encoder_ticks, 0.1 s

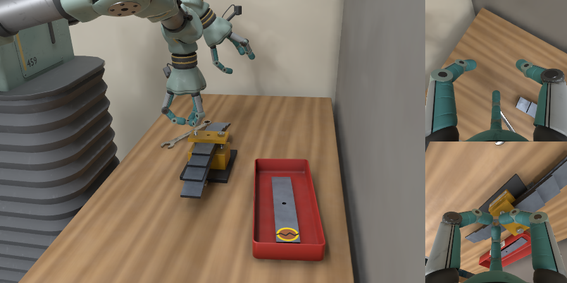R joints 106 -3 -116 96 -96 74 -126, 421 80 961, 0 0 -100, 96 29 0, 13, tips 0 -15 131, 12 6 132, -12 7 131. L joints 97 74 -100 127 -157 95 0, 498 418 1040, 57 25 -78, 75 -55 37, 80, tips 0 48 147, 41 -24 147, -41 -24 147. Torso joints 410. Base. Camera 698 -824 1368, -21 87 -44, 98 21 -4
3250,2019,730,3141,952,2889,614,13,0,-15,131,12,6,132,-12,7,131,3157,2890,908,3497,262,3126,2045,80,0,48,147,41,-24,147,-41,-24,147,410,0,0,2048

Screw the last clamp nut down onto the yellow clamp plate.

3240,2004,722,3096,960,2889,485,0,0,-12,130,7,3,128,-7,4,128,3157,2890,908,3497,262,3126,2045,80,0,48,147,41,-24,147,-42,-24,147,410,0,0,2048
